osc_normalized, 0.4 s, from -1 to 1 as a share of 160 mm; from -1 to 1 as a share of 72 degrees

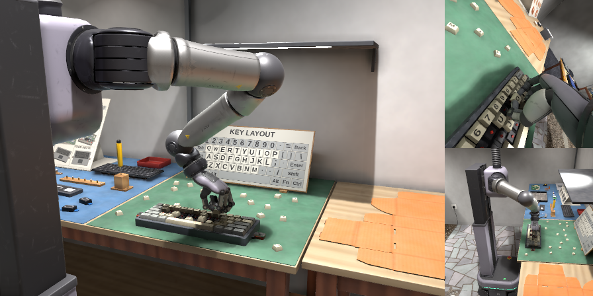R 353 -202 37, 0 0 -100, 2 -100 0, 6, tips 14 25 90, 15 51 92, 5 37 56, -8 35 50. Base. Camera -497 -587 421, 89 39 -22, 40 -92 -1

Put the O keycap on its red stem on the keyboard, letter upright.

[-0.003, 0.003, -0.010, -0.001, 0.002, -0.004, 1.00, 0.000, 0.000, 0.000, 0.000, 0.000, 0.000, 0.000, 0.000, 0.000, 0.000, 0.000, 0.000, 0.000, 0.000, 0.000]
